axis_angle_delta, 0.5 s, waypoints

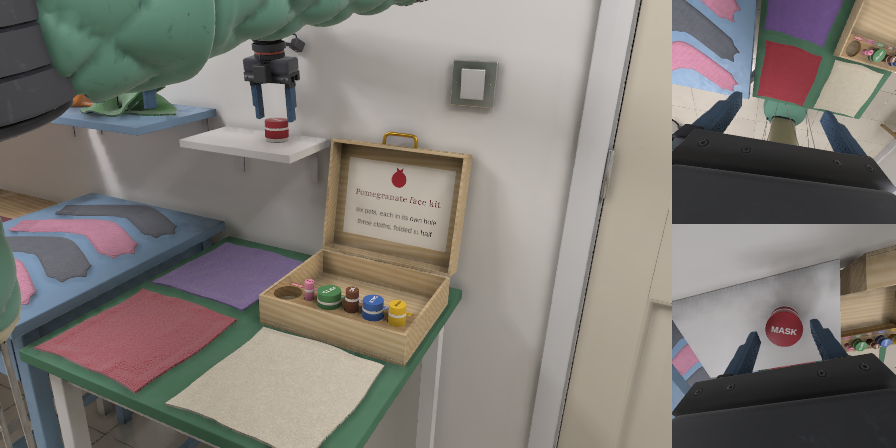R 910 86 1109, 11 0 -99, 2 -100 0, 70. L 566 159 1184, 1 0 -100, 1 -100 0, 110. Base. Camera -117 -612 1337, 82 44 -37, 47 -88 1

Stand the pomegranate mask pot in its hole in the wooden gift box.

right position: 0.1 -0.2 -2.0
left position: 0.0 0.0 0.0; rotation: 0.09 0.42 -0.90 0.6
base: 0.0 0.0 0.0
